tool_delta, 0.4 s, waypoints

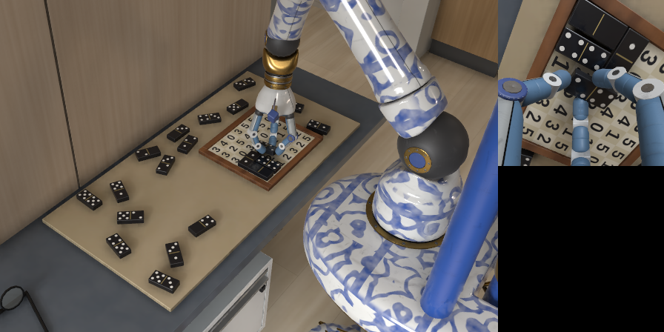R 97 947 1098, -2 97 -23, -80 12 59, 27, tips 0 -20 146, 19 11 146, -20 11 146. Base. Camera 995, 3 68 74, 100 -5 0

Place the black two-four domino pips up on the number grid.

R500501505500500500485t500504498i493497498m505498497 B500500500
